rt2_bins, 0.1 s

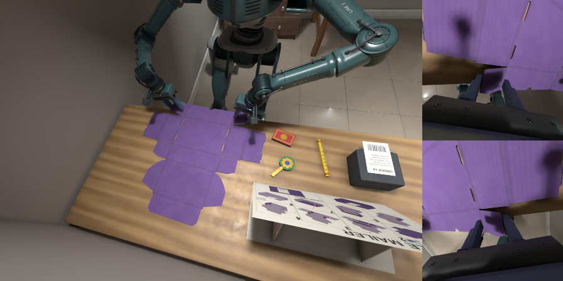R 414 -208 35, -2 33 -95, 3 -95 -33, 45. L 398 101 35, 1 -32 -95, 4 -95 32, 45. Base. Camera 856 221 726, -40 -27 -88, -33 93 -13

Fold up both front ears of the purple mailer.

0 128 130 134 139 129 128 152 128 126 134 117 127 128 150 128 128 128
